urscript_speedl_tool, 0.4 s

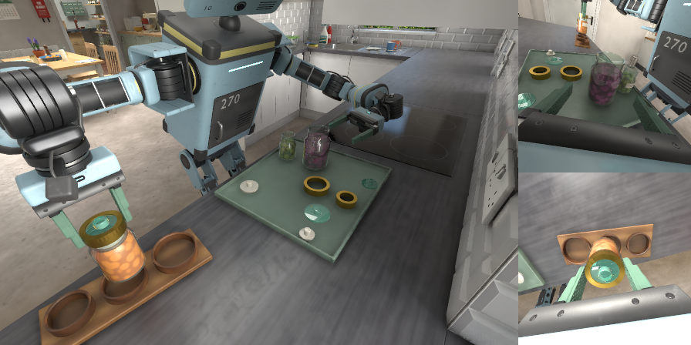R -265 298 283, 1 100 0, -69 1 -72, 64. L 274 369 757, -88 27 -39, -41 -1 91, 110. Base. Camera 1381, -1 57 82, 100 2 0

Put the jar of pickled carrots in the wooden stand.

speedl(in_tool([-0.002, 0.007, 0.005, 0.00, 0.00, 0.00]), a=5) # right
rq_move(129) # right
speedl(in_tool([0.000, 0.000, 0.000, 0.00, 0.00, 0.00]), a=5) # left
rq_move(0) # left
set_base([0.000, 0.000, 0.000])
